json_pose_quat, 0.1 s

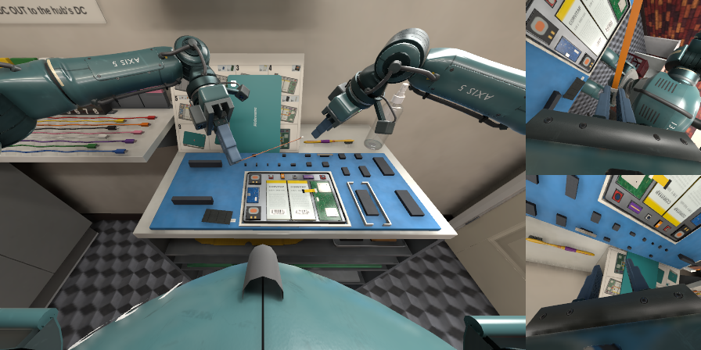R 524 -161 138, 40 29 -87, -65 76 -4, 43. L 379 58 162, -65 -39 -65, -57 -32 76, 12. Base. Head 0 46. Camera 110 0 388, 70 0 -72, 0 -100 0
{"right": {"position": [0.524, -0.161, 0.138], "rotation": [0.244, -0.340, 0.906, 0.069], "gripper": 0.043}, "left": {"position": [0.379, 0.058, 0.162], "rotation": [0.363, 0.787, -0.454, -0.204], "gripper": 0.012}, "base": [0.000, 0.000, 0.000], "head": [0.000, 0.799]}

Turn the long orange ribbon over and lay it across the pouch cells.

{"right": {"position": [0.518, -0.143, 0.152], "rotation": [0.305, -0.427, 0.847, 0.089], "gripper": 0.041}, "left": {"position": [0.379, 0.067, 0.185], "rotation": [0.453, 0.775, -0.359, -0.254], "gripper": 0.007}}
